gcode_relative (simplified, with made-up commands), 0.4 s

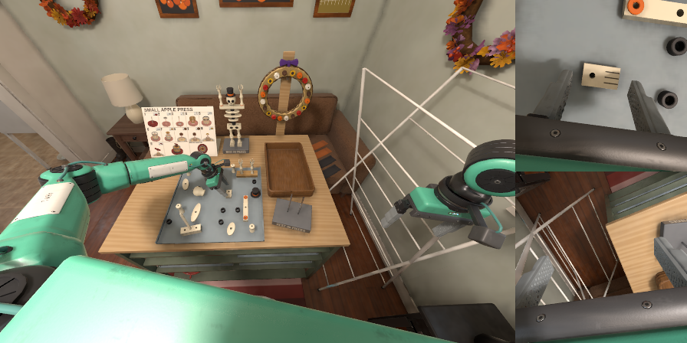R 389 -323 345, 0 0 -100, 0 100 0, 110. L 615 268 61, 7 -38 -92, -98 -18 0, 61. Base. Head 11 47. Camera 133 15 747, 67 13 -73, 19 -98 0

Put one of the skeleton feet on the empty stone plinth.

T2 G91 G1 X-0.4 Y-5.8 Z-29.7 A0.0 B0.2 C1.0 S60.8
